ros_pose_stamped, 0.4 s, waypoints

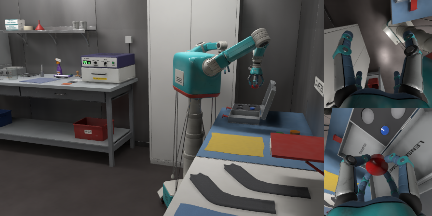R 377 -218 243, 0 0 -100, 73 -69 0, 45, tips 0 -31 123, 28 0 122, 0 28 122, -31 0 123. L 320 220 288, 1 0 -100, 0 -100 0, 126, tips 0 73 123, 73 0 123, 0 -73 123, -73 0 123. Base. Camera -832 -2099 628, 25 93 -25, 96 -26 -1
right_pose: {position: {x: 0.3771, y: -0.2181, z: 0.2429}, orientation: {x: 0.919, y: 0.395, z: -0.002, w: 0.001}}
right_gripper: {position: 0.0452}
right_thumb: {thumb_x: 0.0000, thumb_y: -0.0307, thumb_z: 0.1230}
right_index: {index_x: 0.0277, index_y: 0.0000, index_z: 0.1223}
right_middle: {middle_x: 0.0000, middle_y: 0.0279, middle_z: 0.1221}
right_ring: {ring_x: -0.0309, ring_y: 0.0000, ring_z: 0.1231}
left_pose: {position: {x: 0.3195, y: 0.2198, z: 0.2883}, orientation: {x: -1.000, y: -0.001, z: -0.003, w: 0.002}}
left_gripper: {position: 0.1261}
left_thumb: {thumb_x: 0.0000, thumb_y: 0.0727, thumb_z: 0.1231}
left_index: {index_x: 0.0728, index_y: 0.0000, index_z: 0.1231}
left_middle: {middle_x: 0.0000, middle_y: -0.0728, middle_z: 0.1231}
left_ring: {ring_x: -0.0728, ring_y: 0.0000, ring_z: 0.1231}
base: {forward: 0.0000, left: 0.0000, turn_left: 0.000}

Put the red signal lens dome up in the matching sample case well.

right_pose: {position: {x: 0.3428, y: -0.1345, z: 0.1084}, orientation: {x: 0.840, y: 0.543, z: -0.003, w: 0.000}}
right_gripper: {position: 0.0306}
right_thumb: {thumb_x: 0.0000, thumb_y: -0.0158, thumb_z: 0.1180}
right_index: {index_x: 0.0107, index_y: 0.0010, index_z: 0.1163}
right_middle: {middle_x: 0.0010, middle_y: 0.0109, middle_z: 0.1161}
right_ring: {ring_x: -0.0099, ring_y: 0.0010, ring_z: 0.1151}
left_pose: {position: {x: 0.3197, y: 0.2199, z: 0.2883}, orientation: {x: -1.000, y: -0.001, z: -0.003, w: 0.002}}
